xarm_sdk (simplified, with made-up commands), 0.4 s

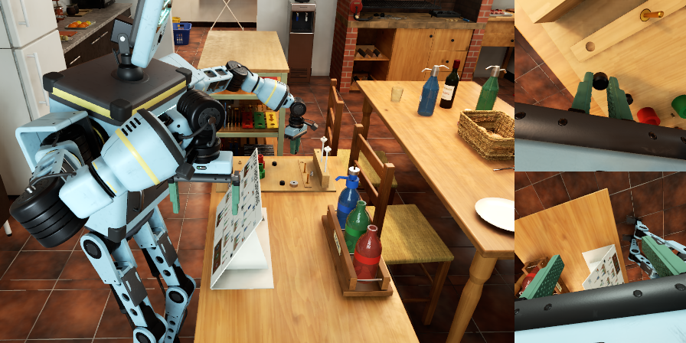R 420 -298 444, 0 -1 -100, -94 -34 0, 110. L 322 710 77, 1 -1 -100, -30 -95 1, 21. Base. Camera 771 -914 941, -31 81 -50, 93 37 2
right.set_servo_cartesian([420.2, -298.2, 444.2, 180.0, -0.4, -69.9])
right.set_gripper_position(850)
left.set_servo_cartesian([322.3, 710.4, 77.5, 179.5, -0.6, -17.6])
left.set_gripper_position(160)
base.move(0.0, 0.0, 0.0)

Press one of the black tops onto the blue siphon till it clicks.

right.set_servo_cartesian([420.8, -298.2, 443.9, 179.9, -0.4, -69.9])
left.set_servo_cartesian([371.5, 650.2, 142.4, 179.8, -0.6, -22.6])
left.set_gripper_position(1)
base.move(-0.1, 0.0, 0.0)
